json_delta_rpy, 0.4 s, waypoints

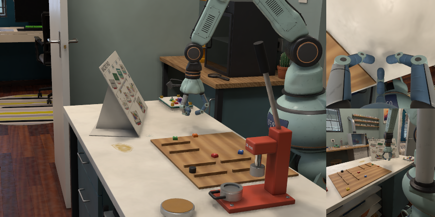R 377 -133 62, 0 -1 -100, -85 -53 1, 29, tips 0 -23 133, 20 11 132, -19 11 133. Base. Camera 1094 1587 590, -32 -91 -26, -95 32 2

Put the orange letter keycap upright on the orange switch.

{"arm": {"position": {"x": 25.4, "y": 105.8, "z": -7.7}, "rotation": {"roll": 0.4, "pitch": 0.0, "yaw": -17.7}, "thumb": {"thumb_x": 0.0, "thumb_y": 0.1, "thumb_z": 0.0}, "index": {"index_x": -0.3, "index_y": -0.7, "index_z": 0.3}, "middle": {"middle_x": -0.2, "middle_y": 0.1, "middle_z": 0.0}}}
